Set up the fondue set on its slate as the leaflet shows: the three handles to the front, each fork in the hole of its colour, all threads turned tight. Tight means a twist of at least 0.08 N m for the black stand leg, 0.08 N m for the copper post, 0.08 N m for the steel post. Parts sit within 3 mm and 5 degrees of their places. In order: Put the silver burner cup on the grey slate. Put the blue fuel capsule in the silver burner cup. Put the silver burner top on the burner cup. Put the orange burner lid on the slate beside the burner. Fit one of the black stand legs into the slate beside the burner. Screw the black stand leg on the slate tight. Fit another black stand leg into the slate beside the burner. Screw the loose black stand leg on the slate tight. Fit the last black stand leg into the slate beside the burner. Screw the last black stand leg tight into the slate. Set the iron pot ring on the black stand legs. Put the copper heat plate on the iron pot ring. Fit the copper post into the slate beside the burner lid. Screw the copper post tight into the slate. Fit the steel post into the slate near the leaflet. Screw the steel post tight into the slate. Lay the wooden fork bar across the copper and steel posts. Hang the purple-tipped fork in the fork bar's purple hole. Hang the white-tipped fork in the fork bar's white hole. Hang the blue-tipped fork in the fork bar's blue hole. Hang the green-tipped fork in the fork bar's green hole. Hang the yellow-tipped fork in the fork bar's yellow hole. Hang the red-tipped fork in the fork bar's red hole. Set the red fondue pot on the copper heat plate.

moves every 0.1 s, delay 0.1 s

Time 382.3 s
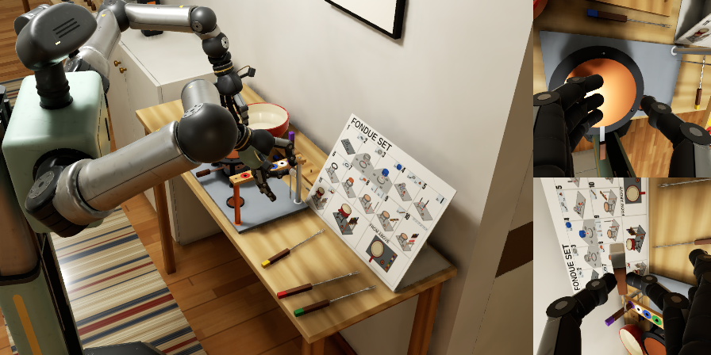C536 R509705553568568528445572458008t500485644i523579644m500511646r477584643e471628471 L476729647529594480546469417042t500531645i523471647m500471647r477470647e384664685

R496467537468467475500e488482511
R495473543467468475500r500502498e489485518
R494481549465469474500e489487527
R494488552467472474500e490491532
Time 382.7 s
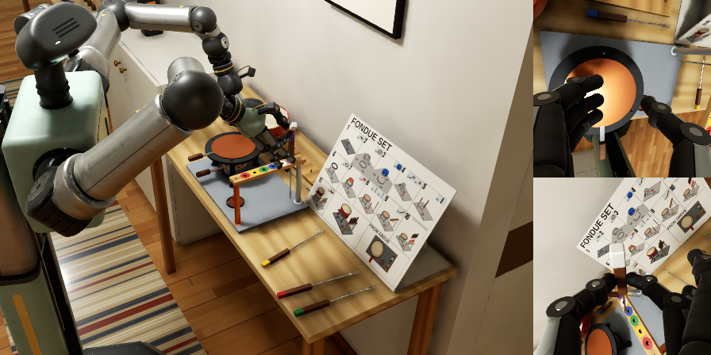C536 R508690568575556535503550413008t500485644i523578645m500511646r477580645e465618483 L476729647529594480546469417042t500531645i523471647m500471647r477470647e384664685

R494493555473478478500e490494535
R494495554480484484500
R494501543488491490500
R496505529495496496500
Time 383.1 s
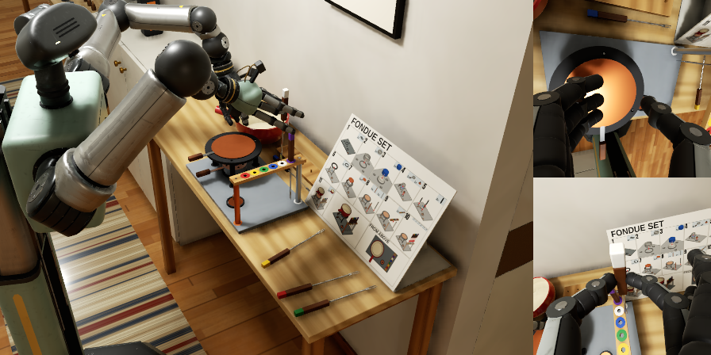C536 R505686591579547540543504410008t500485644i523578645m500511646r477583644e459616504 L476730647529594480546469417042t500531645i523471647m500471647r477470647e384664685

R498505514499499499500t500506498m500491496
Rt500503499i500501499m500494498r500506496
Ri500505498m500496498r500508495
Ri500507497r500509494
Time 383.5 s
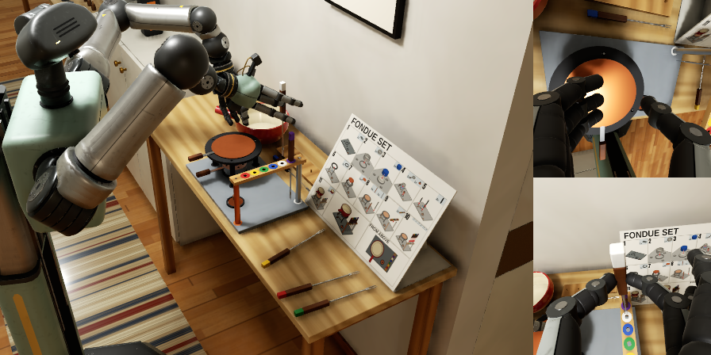C536 R505687599579546540546498411009t500485644i523578645m500511646r477583644e457617511 L476729647528594480546469417042t500531645i523471647m500471647r477470647e384664685

R498501502t500503499i500507496r500509494
R498503502i500505497
R499505501
R499506501
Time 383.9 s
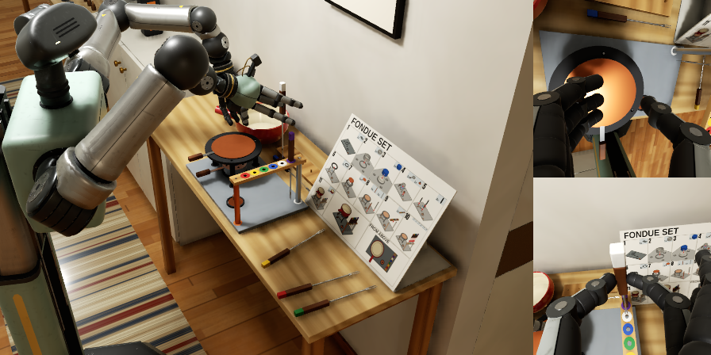C536 R504688599579546541546499411009t500485644i523585641m500512646r477590639e457617511 L476729647529594480546469417042t500531645i523471647m500471647r477470647e384664685

R499506501
R499506501i500502499m500495499r500503498
R499507501
R499507502
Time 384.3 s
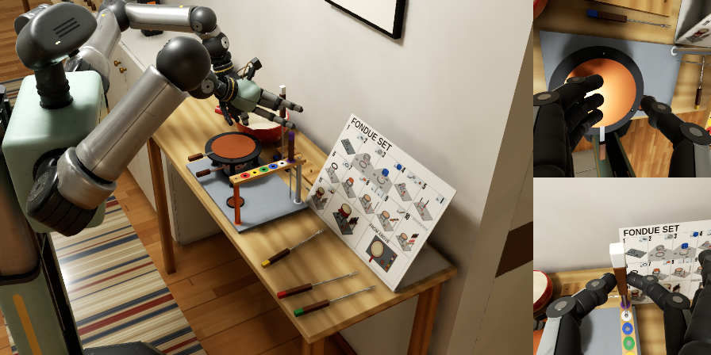C536 R505690599579546541546499411009t500485644i523587640m500512646r477592638e458618512 L476729647529594480546469417042t500531645i523471647m500471647r477470647e384664685

R498506502
R499506501
R499506501
R498500501m500494498
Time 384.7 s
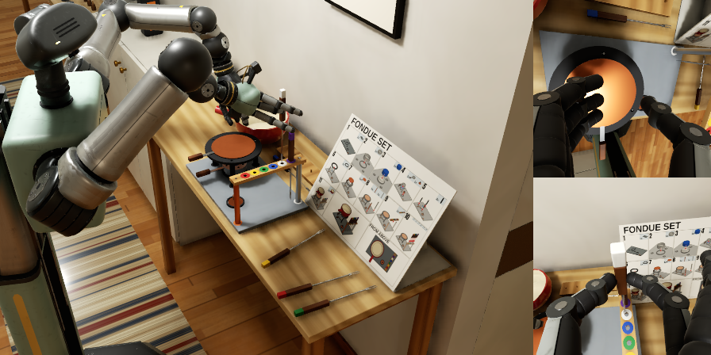C536 R505693599579546541546499411009t500485644i523588640m500512647r477594636e459620513 L476729647529594480546469417042t500531645i523471647m500471647r477470647e384664685

Ri500499501m500493497r500499500
Rt500504499i500498501r500499501
hold
R499500502i500498501r500496502
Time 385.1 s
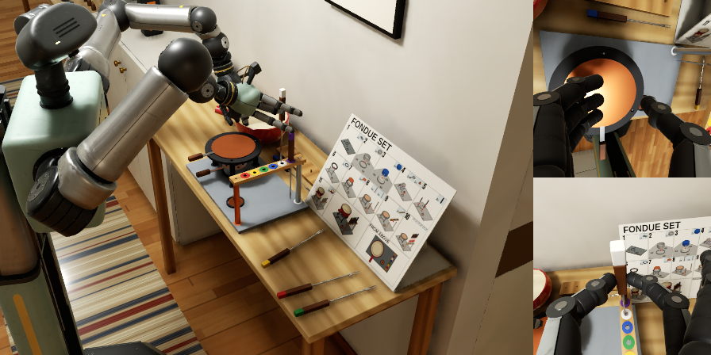C536 R504692598579546541546498411009t500485644i523588640m500512646r477593637e459619513 L476729647529594480546469417042t500531645i523471647m500471647r477470647e384664685

Ri500499501r500498501
Rt500503499m500495498
R499497501i500501500r500497501
R499494501i500501499
R499495501i500502499
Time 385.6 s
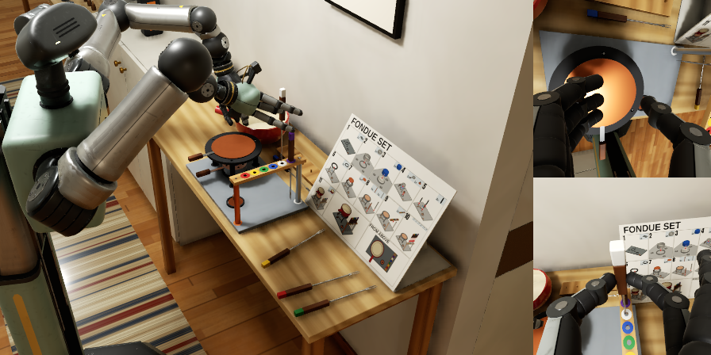C536 R504692599579546541546499411009t500485645i523586641m500512646r477590638e459619513 L476729647529594480546469417042t500531645i523471647m500471647r477470647e384664685

hold
hold
Ri500501499r500501500
R499501502
R499503502
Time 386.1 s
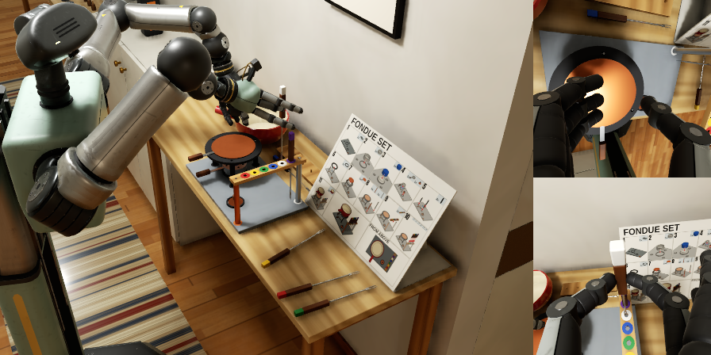C536 R504690598579546541546499411009t500485645i523588640m500512646r477587640e458619512 L476729647529594480546469417042t500531645i523471647m500471647r477470647e384664685

R499505502499500499500
R499507502
R499507502500500499500
R499506501
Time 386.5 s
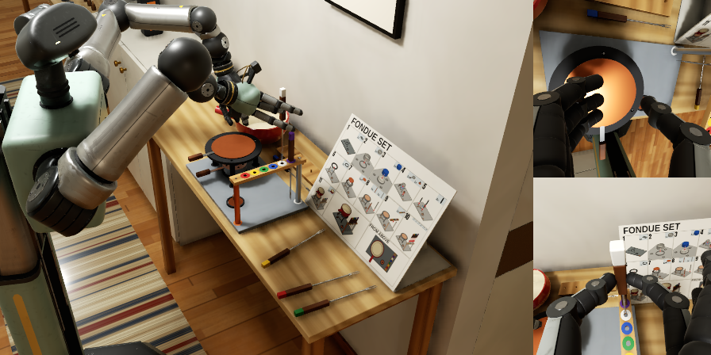C536 R504692599579546540546497411009t500485645i523589639m500512646r477588640e458619513 L476729647529594480546469417042t500531645i523471647m500471647r477470647e384664685

R499506501
R499505501
hold
hold
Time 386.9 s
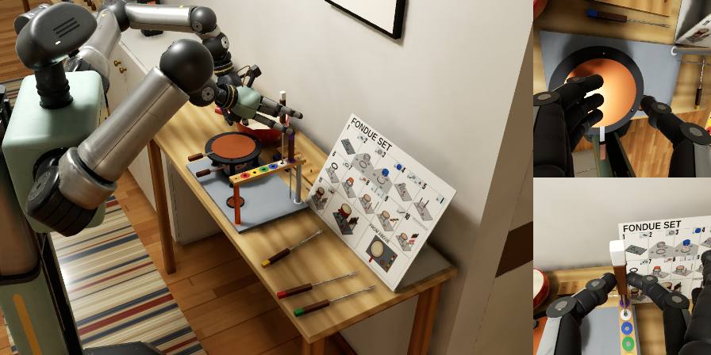C536 R505695599580545540546498411009t500485645i523589639m500512646r477588640e459621514 L476729647529594480546469417042t500531645i523471647m500471647r477470647e384664685

hold
R499507501
R499515501
R498520501
R498522501
